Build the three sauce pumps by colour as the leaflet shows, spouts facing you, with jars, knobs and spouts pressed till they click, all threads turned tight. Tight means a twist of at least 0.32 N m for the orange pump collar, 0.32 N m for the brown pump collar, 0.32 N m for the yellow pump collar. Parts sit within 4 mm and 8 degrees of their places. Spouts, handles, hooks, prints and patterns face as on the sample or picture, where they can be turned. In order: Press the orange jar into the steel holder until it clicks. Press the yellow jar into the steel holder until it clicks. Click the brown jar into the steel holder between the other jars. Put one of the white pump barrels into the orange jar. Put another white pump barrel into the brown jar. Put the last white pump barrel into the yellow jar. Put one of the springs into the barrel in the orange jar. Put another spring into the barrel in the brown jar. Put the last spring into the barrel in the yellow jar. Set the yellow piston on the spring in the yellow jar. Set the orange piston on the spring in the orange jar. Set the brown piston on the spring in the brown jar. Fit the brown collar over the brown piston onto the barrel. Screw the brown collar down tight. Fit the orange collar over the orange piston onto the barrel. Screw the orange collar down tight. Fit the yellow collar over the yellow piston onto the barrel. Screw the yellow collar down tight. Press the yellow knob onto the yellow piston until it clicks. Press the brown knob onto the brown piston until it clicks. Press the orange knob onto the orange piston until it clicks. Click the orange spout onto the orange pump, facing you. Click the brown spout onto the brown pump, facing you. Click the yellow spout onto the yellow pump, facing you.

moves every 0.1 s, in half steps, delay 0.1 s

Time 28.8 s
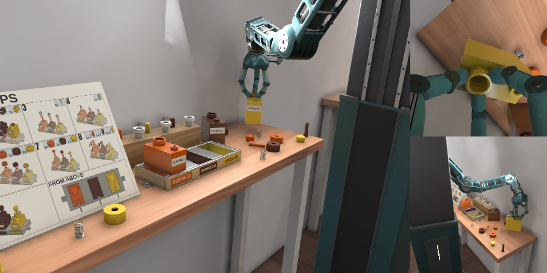C517 R549564590500600500476500403025t500477652i519511652m484509651e566515511

R476486392500470500500t500519491i476486486m520489488
R476490392500470500500
R476490392499470502500t500521490i475485484m521488486
R476490392497470500500i474484483m522487485
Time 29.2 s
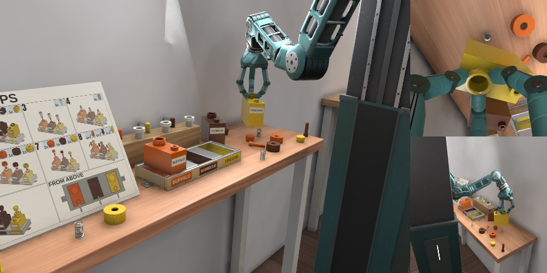C517 R545561568500600501497501400025t500478652i519511652m484509651e569526493

R474490394498470499500t500522489i473484482m523487484
R472490394498470499500t500523489i472483482m524487484
R465492397498468499500t500523488i471483480m525486483
R458492399496468499500t500524487i470482479m526486482
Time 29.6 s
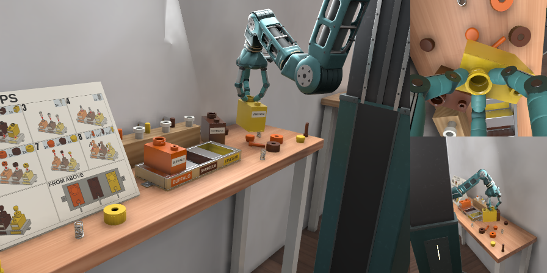C517 R540559546501600501518501402025t500478652i519511652m485509650e573531478

R440494410497468500500
R426496422499468502500t500526487i469481478m527485481
R414500431499468502500t500526486i468481477m528484480
R411502436499468502500i467480476m529484479
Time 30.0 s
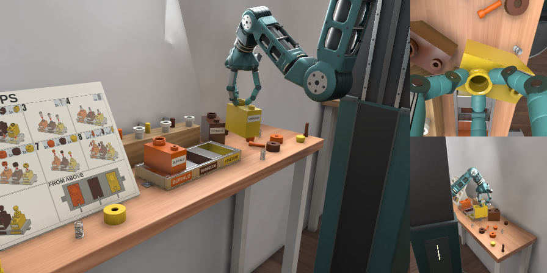C517 R529558527501600500540500409025t500478652i519511652m485509650e575533469

R416510445499470502500t500527485i466480475m530483478
R429518455499472502500t500528484i466480474m530483477
R456528472499480502500t500529484i465479473m531483476
R481530488499488502500
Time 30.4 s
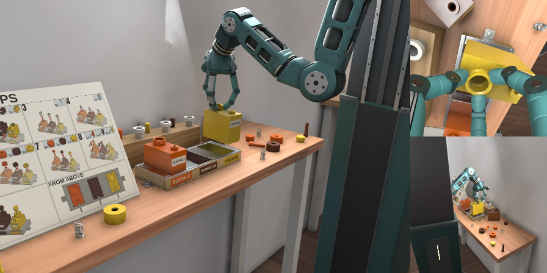C517 R512560515501600500559500419024t500478652i519511652m485509650e572532469

R497520498
hold
hold
hold
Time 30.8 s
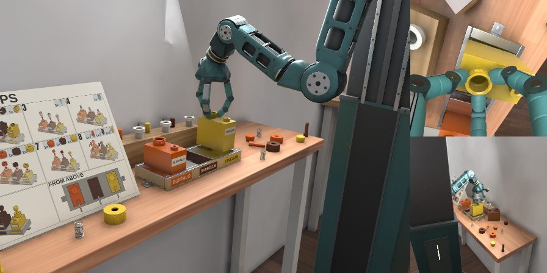C517 R510565514500600500563500423024t500478652i519511652m485509650e572532468

R498502499498504496500
R500504497498506493500
R498502499
R500500500
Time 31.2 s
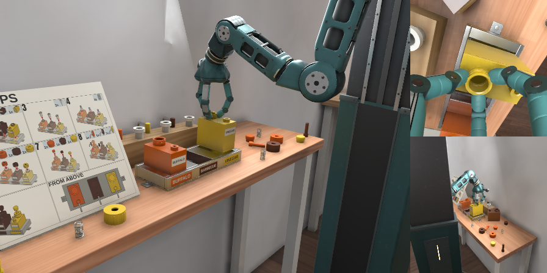C517 R509565514502600499562498421024t500478652i519511652m485509650e571532468

R500498500500502500500
R501498498
hold
hold
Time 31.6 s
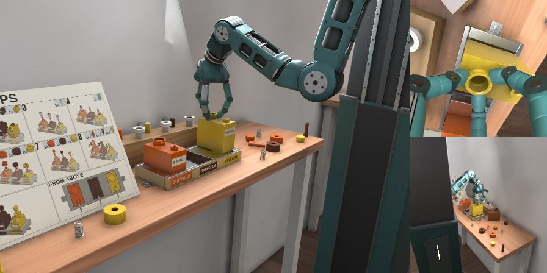C517 R509566513503600499560497420024t500478652i519511652m485509650e571532468

hold
R500500500
R501504498500498497500
R501510498
R500514500m531483477
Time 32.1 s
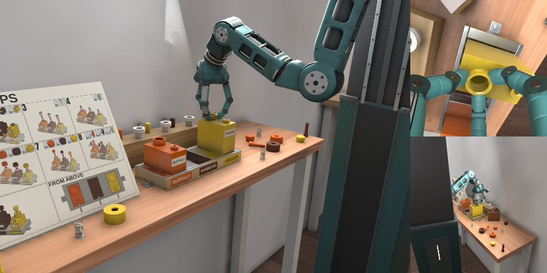C517 R510567513504600499561497421024t500478652i519511652m485509650e571532468

R500524500m531483477
R501534498m531484477
R501530498m531484477
R500518500m531484477
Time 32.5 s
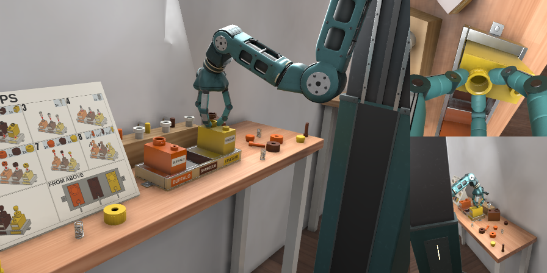C517 R510572513504600499561496421024t500478652i519511652m485509650e572532468

Rm531484477
Rm531484477
Rm531484477
Rm531484477
R501502498m531484477
R501508498500500500500m531484477
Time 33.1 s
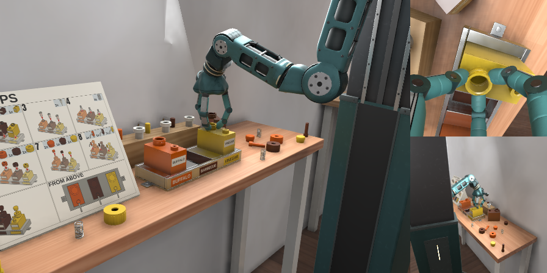C517 R509574513504600499561497421024t500478652i519511652m485509650e573533467

R502516497502500501500m531484477
R505522496502500501500m531484477
R508528493502500501500i465479472m531484476
R506532495t500530483m532482475
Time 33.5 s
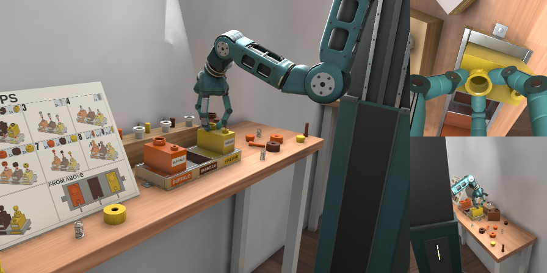C517 R509574513501600501561500421024t500478651i519511651m485509650e574533467

R506536495
hold
hold
R502518497t500523488i471483482m526485483
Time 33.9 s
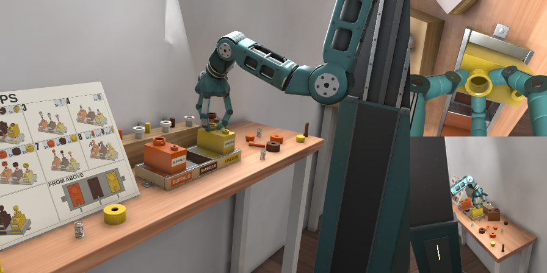C517 R510574513500600503561502421024t500479651i519511651m485509650e575533466

R500502500t500508497i489494496m510494496
R500500500t500499500i500500501m500500501
R500500500498500499500i501500500m499500500
Rt500499499i501500499m499501499
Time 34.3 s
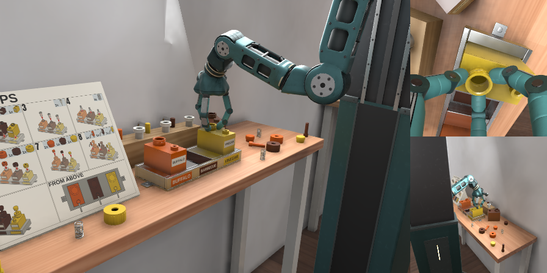C517 R509574513502600501561499421027t500477652i520512652m484509651e574533466

Rt500499499i501501499m498501499
Rt500495500i504502499m493504500
Rt500493500i506504500m490506501
Rt500493501i505503501m492505502
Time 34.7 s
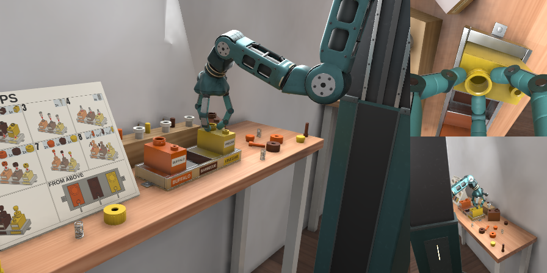C517 R510574513502600501561500421034t500473651i523513651m480512650e574533466

R500486500t500494501
R502466501500502500500t500499501
R500456513499508502500m499501501
R500460530499518502500
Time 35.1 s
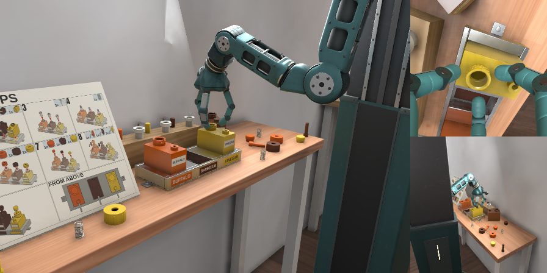C517 R510570513502600501560500420046t500467652i527515652m474515652e574533467

R500472560499526502500i501500500
R503482590499530502500
R506492606500532500500
R506498612500532500500
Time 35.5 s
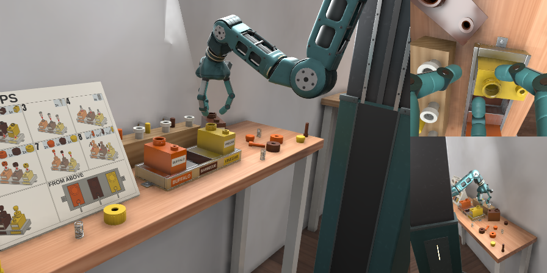C517 R510565527500600499545499411047t500468652i527516652m473516653e567531473

R506504609502532501500
R507510605503532500500
R506518579503526500500
R503522550503520500500
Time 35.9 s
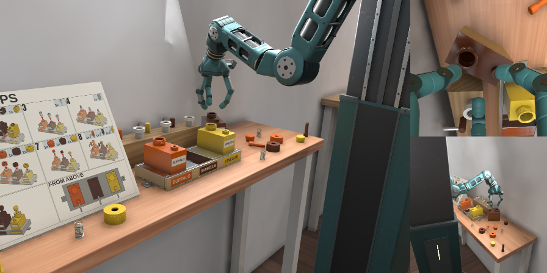C517 R511566549500600499524499403047t500468652i527516652m473516653e560527485

R500518523502512501500
hold
hold
hold
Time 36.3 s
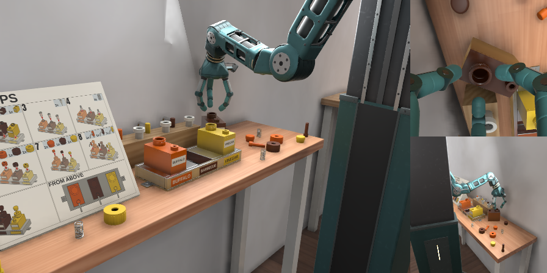C517 R511569554500600500517500401047t500468652i527516652m473516653e558525489

R500510497
R500520497
R501526496
R501522498
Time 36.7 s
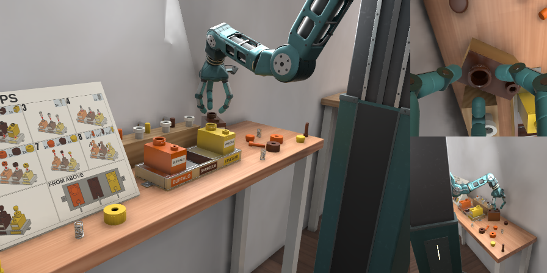C517 R511571553500600500517500401047t500468652i527516652m473516653e558525488

R501518498
R500514500
hold
R500504500
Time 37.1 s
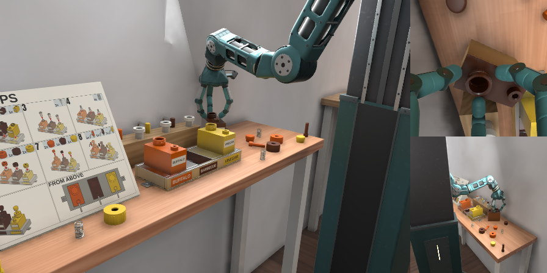C517 R511575553500600500517500401047t500468652i527516652m473516653e559525488

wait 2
R500500500t500503500i498499500m503498500
Rt500508500i493496500m508496500
Rt500512500i490494500m511494500
Rt500505500i496497500m504498500
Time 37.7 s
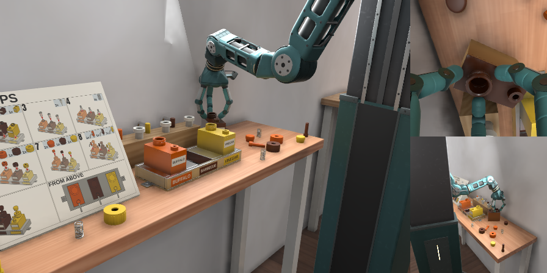C517 R511575553500600500517500401042t500471652i526515652m475515653e559525488

Rt500509497i489494496m512493495
Rt500518491i478487487m523487486
Rt500527485i468482478m533481477
Rt500525486i470483479m530482478
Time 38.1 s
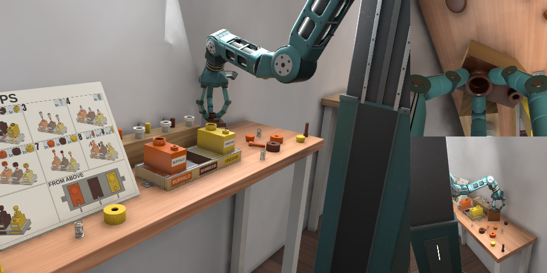C517 R511575553500600500517500401026t500479652i519511652m482511652e559525488

Rt500519490i476486485m525486484
Rm524486485
hold
Rt500520490m525485484
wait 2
R500496500
hold
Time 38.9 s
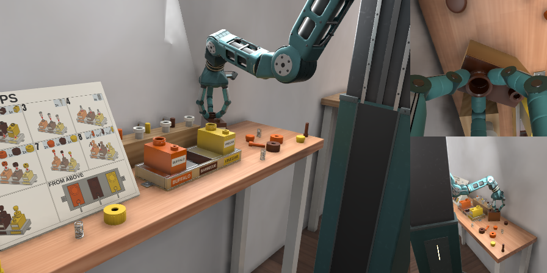C517 R511575553500600500517500401025t500480651i518511651m482510651e559525487

hold
hold
R501480498500498497500
R498456496500496497500
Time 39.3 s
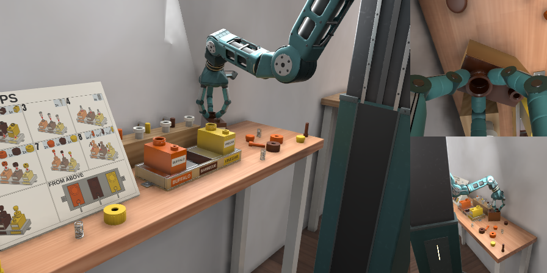C517 R511575553500600500517500401025t500480651i518511651m482510651e559525487

R492426487500492500500
R488406476500486500500t500521489i474484483m526485483
R481398461500484500500t500524487i471483480m529483480
R475404446501484498500t500526485i468481476m532481476
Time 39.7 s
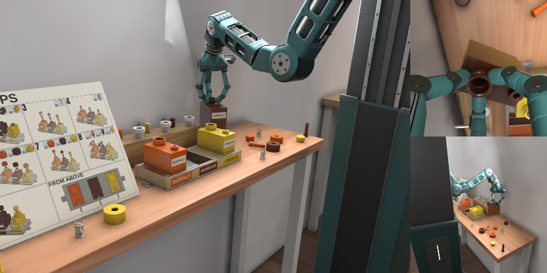C517 R509559550500600501524501403025t500480651i518511651m482510651e557525488

R469420427500482500500t500527484i467480474m534480474
R466438412498482499500
R462462400496482499500t500527484i467480474
R462482394496480499500
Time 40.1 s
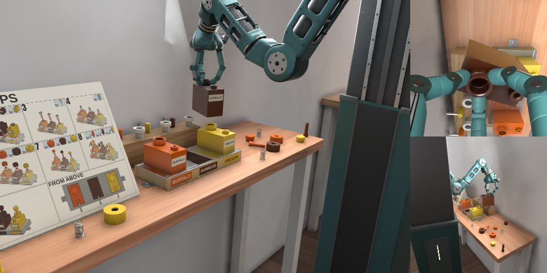C517 R503544535500600501535501407024t500480651i518511651m482510651e553524485

R464500391497478500500
R468514392497478500500i466480473m534480473
R472534397497476500500
R479552404498474499500
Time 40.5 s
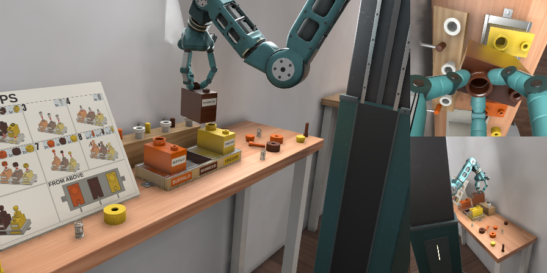C517 R496546512500600500549500413024t500480651i518511651m482510651e553526476

R485568416500472500500
R490572430499472502500
R496566455499478502500
R498550479499486502500
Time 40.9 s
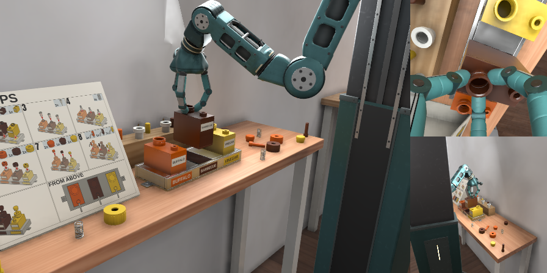C517 R493559496500600500565500424024t500480651i518511651m482510651e561530467

R499528494
hold
hold
hold
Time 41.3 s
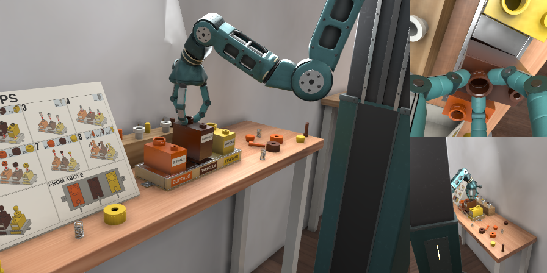C517 R493565495500600500568500427024t500480651i518511651m482510651e565531466

R502500501497506498500
R503504502494510498500
R502504504494508498500
hold
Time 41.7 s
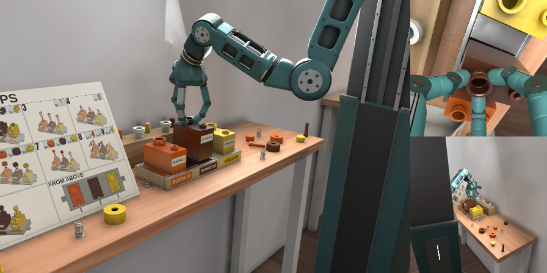C517 R493565495501600498565498424024t500480651i518511651m482510651e564531466

hold
hold
R500500497
R498504496
R498510496
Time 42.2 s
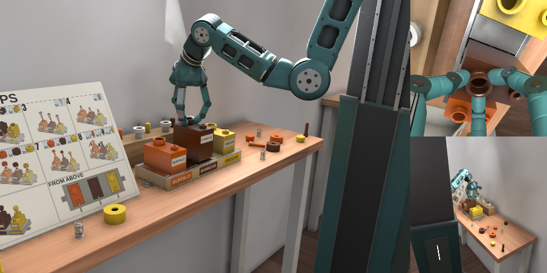C517 R493566495501600497565497424024t500480651i518511651m482510651e564531467

R498514499
R500526500
R503536500
R503530500
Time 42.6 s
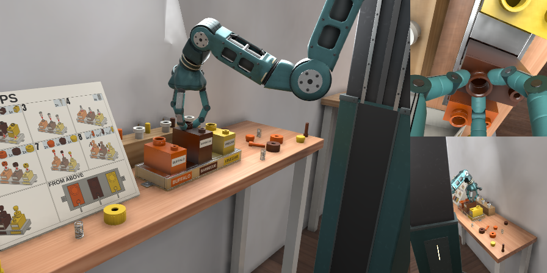C517 R493569495501600497565497424024t500480651i518510651m482510651e564531466

R500516500
R500506500
Rt500528484i466479473m535480473
Ri466479473
